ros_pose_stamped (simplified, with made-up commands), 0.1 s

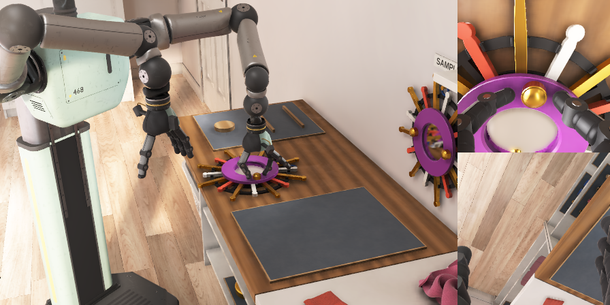R 479 -74 269, 0 0 -100, 0 100 0, 126, tips 0 -75 145, 23 74 147, 0 74 147, -23 74 147. L 457 341 48, 0 -1 -100, -47 -88 1, 38, tips 0 29 145, 23 -101 130, 0 -27 146, -23 -98 133. Base. Camera 1490 -1001 939, -59 68 -43, 77 63 -4
right_pose: {position: {x: 0.4794, y: -0.0741, z: 0.2687}, orientation: {x: 0.000, y: -1.000, z: 0.001, w: 0.001}}
right_gripper: {position: 0.1261}
right_thumb: {thumb_x: 0.0000, thumb_y: -0.0753, thumb_z: 0.1451}
right_index: {index_x: 0.0230, index_y: 0.0736, index_z: 0.1467}
right_middle: {middle_x: 0.0000, middle_y: 0.0736, middle_z: 0.1467}
right_ring: {ring_x: -0.0230, ring_y: 0.0736, ring_z: 0.1467}
left_pose: {position: {x: 0.4567, y: 0.3408, z: 0.0480}, orientation: {x: 0.971, y: -0.240, z: 0.000, w: 0.004}}
left_gripper: {position: 0.0379}
left_thumb: {thumb_x: 0.0000, thumb_y: 0.0287, thumb_z: 0.1447}
left_index: {index_x: 0.0230, index_y: -0.1013, index_z: 0.1304}
left_middle: {middle_x: 0.0000, middle_y: -0.0269, middle_z: 0.1463}
left_ring: {ring_x: -0.0230, ring_y: -0.0984, ring_z: 0.1325}
base: {forward: 0.0000, left: 0.0000, turn_left: 0.000}

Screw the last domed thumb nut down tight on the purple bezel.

right_pose: {position: {x: 0.4794, y: -0.0740, z: 0.2687}, orientation: {x: 0.000, y: -1.000, z: 0.001, w: 0.001}}
left_pose: {position: {x: 0.4567, y: 0.3412, z: 0.0493}, orientation: {x: 0.974, y: -0.225, z: 0.000, w: 0.005}}
left_gripper: {position: 0.0380}
left_thumb: {thumb_x: 0.0000, thumb_y: 0.0290, thumb_z: 0.1446}
left_index: {index_x: 0.0230, index_y: -0.1021, index_z: 0.1297}
left_middle: {middle_x: 0.0000, middle_y: -0.0276, middle_z: 0.1462}
left_ring: {ring_x: -0.0230, ring_y: -0.1026, ring_z: 0.1294}
